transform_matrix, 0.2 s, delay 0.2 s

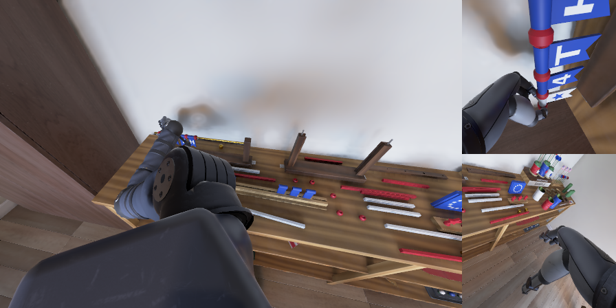R 511 -201 1177, 0 0 -100, 100 0 0, 96, tips 15 -12 123, 21 106 124, 4 106 125, -13 107 122, -28 104 102. L -50 815 979, -73 42 -55, -50 -87 0, 9, tips 15 -30 124, 15 -61 125, 6 -45 63, -10 -43 56, -22 -42 51. Base. Head 70 46. Camera 78 76 1487, 24 65 -72, 94 -34 0
right matrix: 0.000 1.000 0.000 0.511 1.000 0.000 0.000 -0.201 0.000 0.000 -1.000 1.177; gripper: 0.096; thumb: 0.015 -0.012 0.123; index: 0.021 0.106 0.124; middle: 0.004 0.106 0.125; ring: -0.013 0.107 0.122; little: -0.028 0.104 0.102
left matrix: 0.472 -0.500 -0.726 -0.050 -0.274 -0.866 0.418 0.815 -0.838 0.002 -0.546 0.979; gripper: 0.009; thumb: 0.015 -0.030 0.124; index: 0.015 -0.061 0.125; middle: 0.006 -0.045 0.063; ring: -0.010 -0.043 0.056; little: -0.022 -0.042 0.051
base: 0.000 0.000 0.000
head: 1.222 0.801

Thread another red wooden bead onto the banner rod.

left matrix: 0.472 -0.501 -0.726 -0.049 -0.275 -0.866 0.419 0.815 -0.838 0.002 -0.546 0.981; gripper: 0.006; thumb: 0.015 -0.029 0.124; index: 0.015 -0.063 0.125; ring: -0.010 -0.044 0.055; little: -0.021 -0.041 0.051
head: 1.220 0.800
